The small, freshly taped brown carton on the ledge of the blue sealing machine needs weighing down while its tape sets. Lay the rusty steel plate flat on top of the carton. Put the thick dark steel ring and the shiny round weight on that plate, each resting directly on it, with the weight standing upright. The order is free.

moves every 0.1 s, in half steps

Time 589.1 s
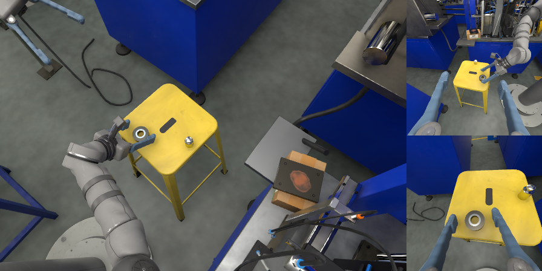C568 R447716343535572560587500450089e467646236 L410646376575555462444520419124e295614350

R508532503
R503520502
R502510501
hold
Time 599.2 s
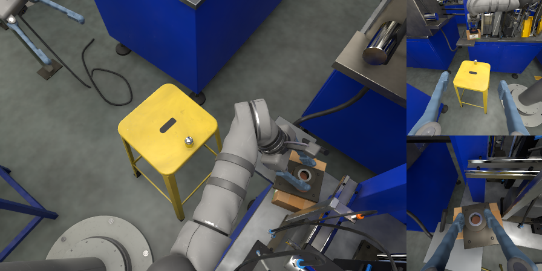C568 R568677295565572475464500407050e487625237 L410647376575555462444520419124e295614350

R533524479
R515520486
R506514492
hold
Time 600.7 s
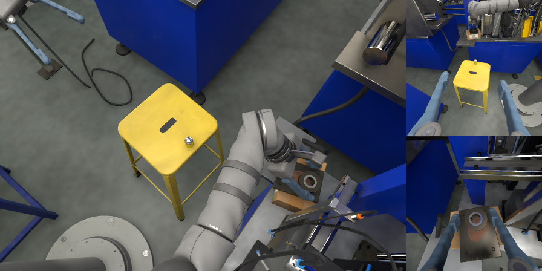C568 R571681292565572476465500406075e488625235 L410646376575555462444520419124e295614350

R495484506
R488466516e504488505
R472448541
R457446565
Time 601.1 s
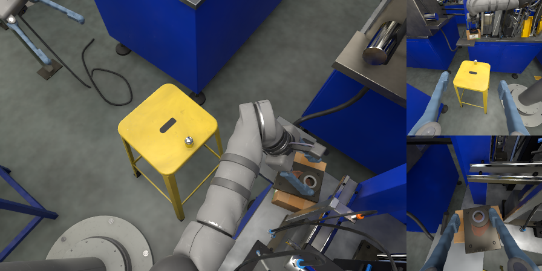C568 R568675297565572476465501406075e488623236 L410646376575555462444520419124e295614350

R445464591500496500500
R441486603499492502495
R438510608499482502500
R438524608499472502500
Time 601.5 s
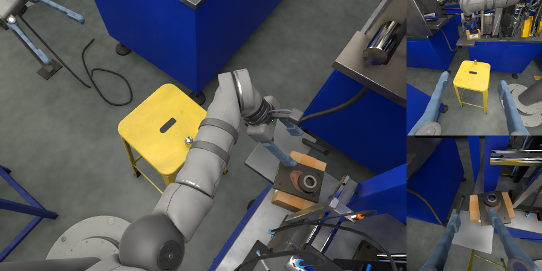C568 R557673315566572480471500404070e480616251 L410647376575555462444520419124e295614350

R431534603499464502500
R426540597500460503500
R413544585500458503500
R403546571500458503500
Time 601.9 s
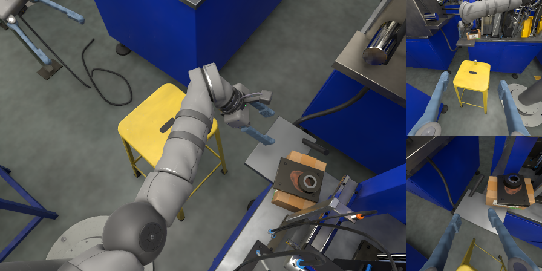C568 R543680331568573496495499400070e472618256 L410646376575555462444520419124e295614350

R393548555500458503500e502572454
R389548540500458503500
R385548525500458503500
R381548514500458503500
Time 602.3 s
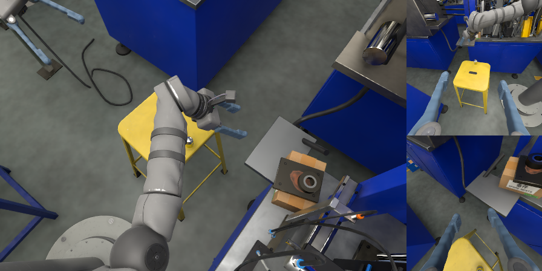C568 R523688338566574513521499402070e472631248 L410646376575555462444520419124e295614350

R379546506500458503500
R380546498500460503500
R382550495499462504500
R384552492499468504500
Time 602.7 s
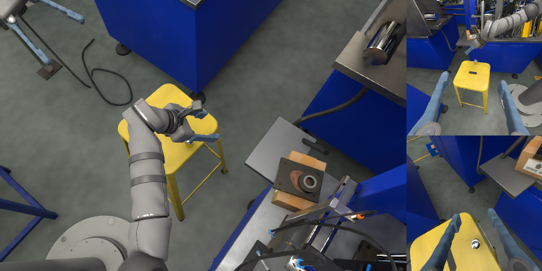C568 R502696338560575529544499410070e472642237 L410646376575555462444520419124e295614350

R397556484499478502500
R414556482
R442550477500496500500
R465542480
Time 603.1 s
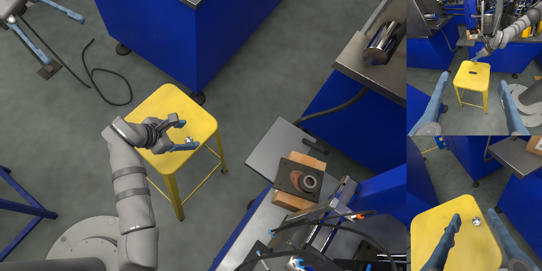C568 R488706335557575533551499414070e468649232 L410647376575555462444520419124e295614350

R486526485
hold
hold
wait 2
Re484514495
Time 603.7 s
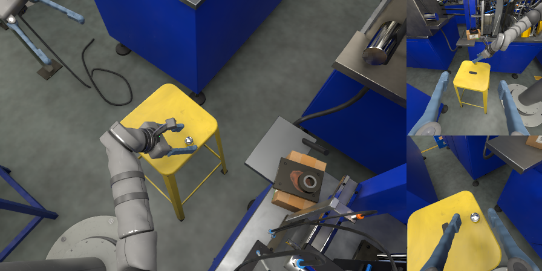C568 R486708333557575533551500414070e467650231 L410646376575555462444520419124e295614350

Re461530489
Re442542487
Re431542489
R500500500500500500500e429538492
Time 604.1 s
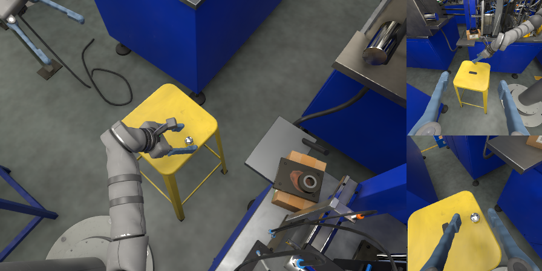C568 R486708334557575533551500414070e459656229 L410646376575555462444520419124e295614350

Re425534494
Re424530499
R501500498e438522499
hold
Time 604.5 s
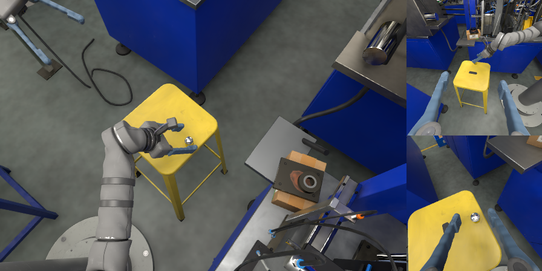C568 R486708334556576533551500414070e446662229 L410646376575555462444520419124e295614350

hold
hold
hold
R504516501
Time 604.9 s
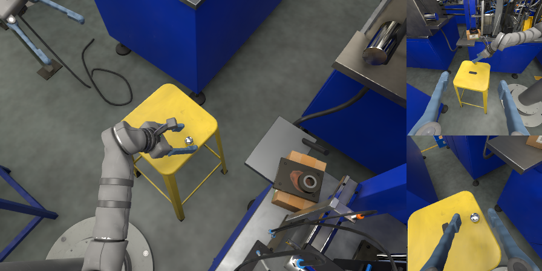C568 R487708334557576533551500414070e444662228 L410647376575555462444520419124e295614350

R509532502
R515548503
R514554505
R510548503
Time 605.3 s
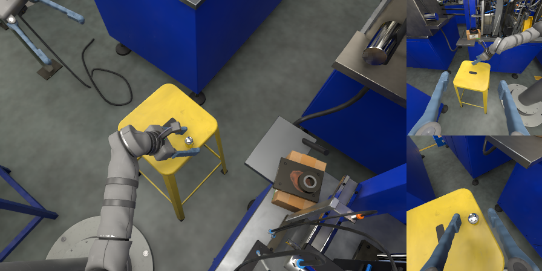C568 R489716334557575533551499414070e446661229 L410647376575555462444520419124e295614350

R506536502503500500500
R503522500
hold
hold
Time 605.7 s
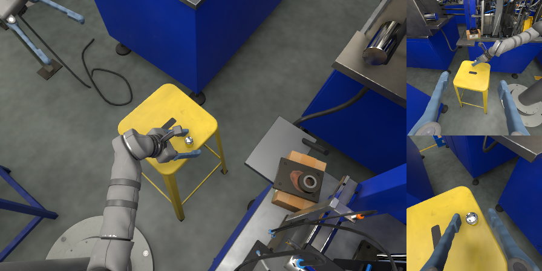C568 R489720334557575534551500414070e447661229 L410646376575555462444520419124e295614350

hold
hold
R500500500500500500460
R500500500500500500460
R499500502500500500460
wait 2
R500498500500500500460
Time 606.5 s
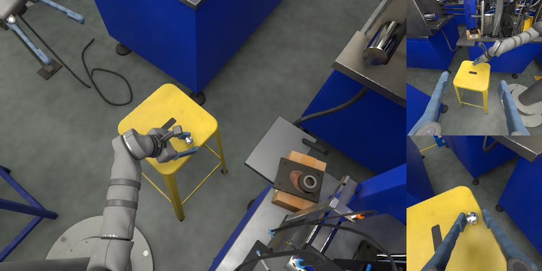C568 R489720334557575534551500414041e447661230 L410647376575555462444520419124e295614350

R501500498500500500469
hold
hold
R500500500
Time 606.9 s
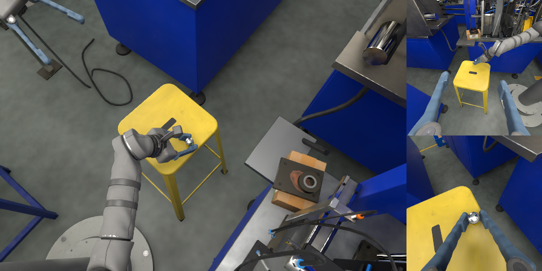C568 R489720334557575534551501414027e447661229 L410647376575555462444520419124e295614350

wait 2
R501484498
R504466498
R515436493500502500500
R527418487500506500500
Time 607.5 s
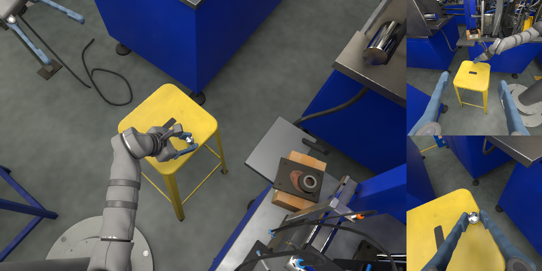C568 R490715334557575534551501414027e447661228 L410646376575555462444520419124e295614350

R548406476498516499500
R568404465498528499500
R584410457498538499500
R593420452500542500500
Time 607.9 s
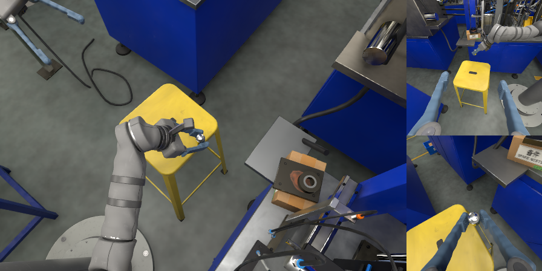C568 R501699328561575525538500408027e448660230 L410646376575555462444520419124e295614350

R598430448500544500500
R603436444498544499500
R604440443498544499500
R604442443498542499500
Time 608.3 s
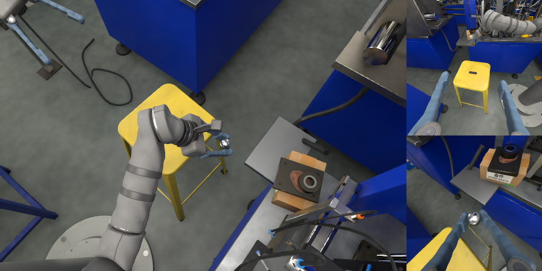C568 R519687319565576508513500401027e451656236 L410647376575555462444520419124e295614350

R607446442498542499500
R607448442498542499500
R608452441500542500500
R607458439501540498500
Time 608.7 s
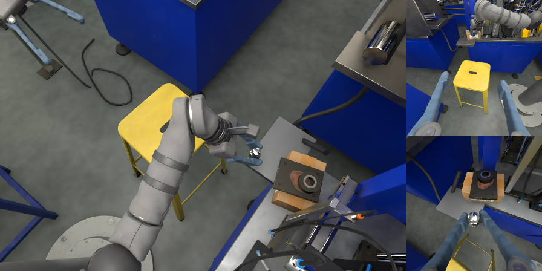C568 R538678308565576491487499401027e458648242 L410647376575555462444520419124e295614350

R605472441500532497500
R596488447500522497500
R571510461
R545526473500504500500
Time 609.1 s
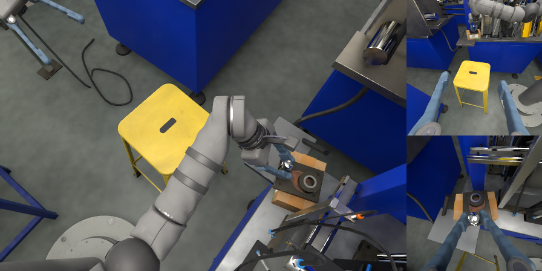C568 R555675299563575480471499404027e468640243 L410647376575555462444520419124e295614350

R519530487
R506526495
R502516497
hold
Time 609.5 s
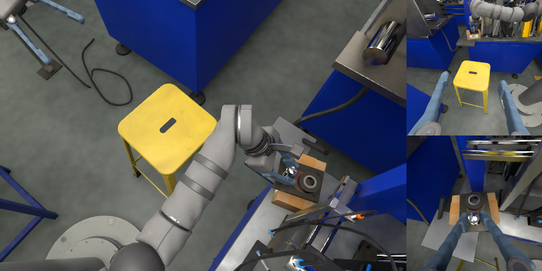C568 R558680297563575480471499404027e470640241 L410647376575555462444520419124e295614350

hold
hold
R500504500500500500527
hold
hold
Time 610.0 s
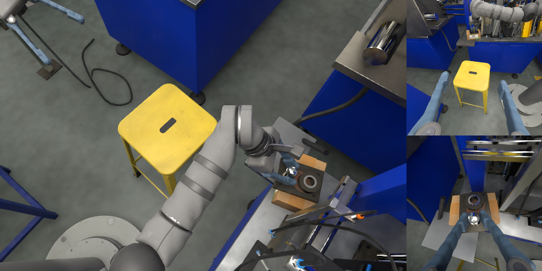C568 R558680297563575480471499404031e470640241 L410646376575555462444520419124e295614350

hold
hold
hold
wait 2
R499488502
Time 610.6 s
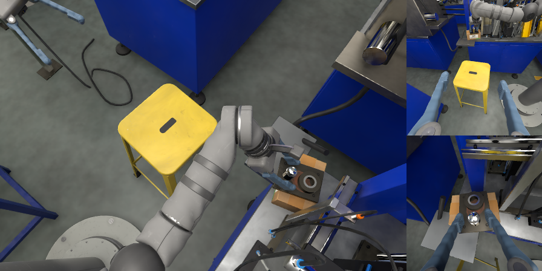C568 R558680297563575480471499404054e470640241 L410646376575555462444520419124e295614350

R498470506
R488446516
R473424530
R451416543500496500500
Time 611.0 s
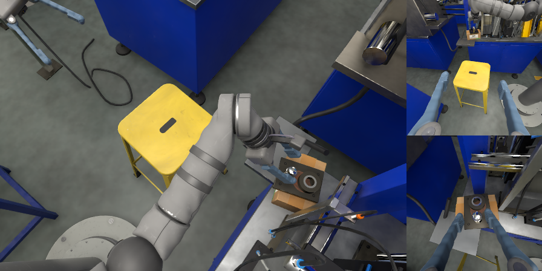C568 R555670300563575481471500404054e469639244 L410647376575555462444520419124e295614350

R431422556500488500500
R415436564500480500500
R405452569500476500500
R400466568500476500500
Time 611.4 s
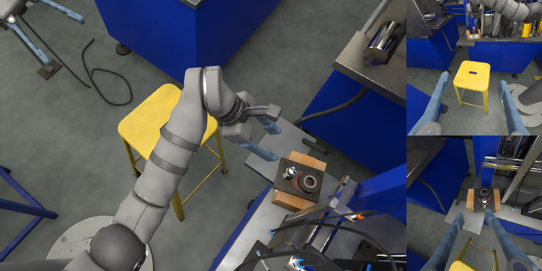C568 R542660310565575488481500402054e461639250 L410647376575555462444520419124e295614350

R399476567500476500500
R412482559500480500500
R431488546500486500500
R456492530
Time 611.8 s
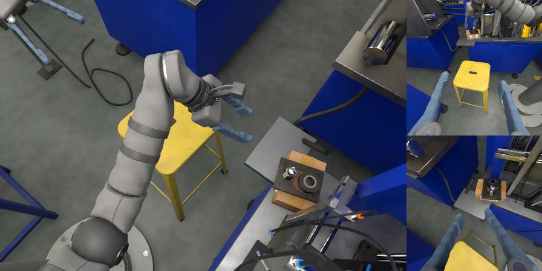C568 R526656321566575496494500400054e451640254 L410647376575555462444520419124e295614350

R477496515
hold
hold
hold
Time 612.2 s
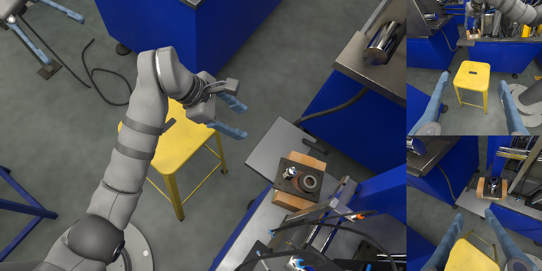C568 R523656323566575497494500400054e450640255 L410646376575555462444520419124e295614350

hold
hold
hold
hold
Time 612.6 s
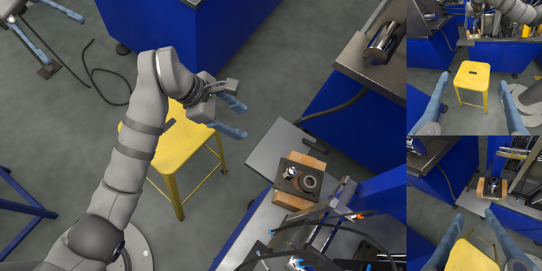C568 R523656323566575497494500400054e450640255 L410647376575555462444520419124e295614350

hold
hold
hold
hold
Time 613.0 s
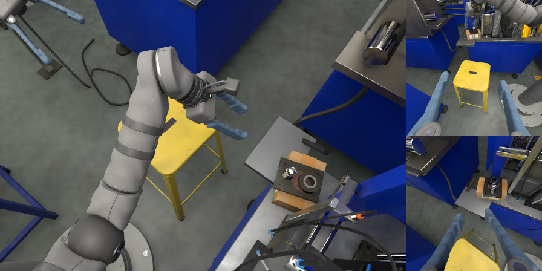C568 R523656323566575497494500400054e450640255 L410647376575555462444520419124e295614350

done
